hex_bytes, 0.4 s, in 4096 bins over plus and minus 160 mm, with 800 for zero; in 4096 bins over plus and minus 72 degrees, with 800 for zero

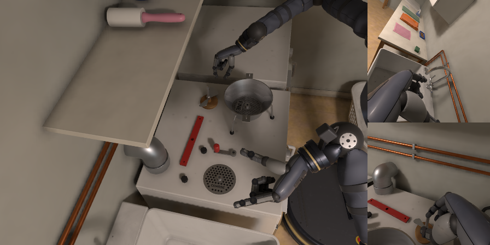R 42 884 857, -23 86 -45, -96 -14 23, 10, tips 15 29 124, 15 65 126, 6 44 74, -10 40 66, -21 39 60. L 52 604 267, -92 27 30, 22 -29 93, 72, tips 15 12 123, 15 -106 124, 6 -44 74, -10 -40 66, -21 -39 60. Base. Camera 1915, -11 81 58, 99 13 0

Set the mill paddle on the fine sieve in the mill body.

6909D790977A9799A4E3E800800800800800800800800800800800800800800800800800800800800800405800800800800800800800800800800800800800800800800800800
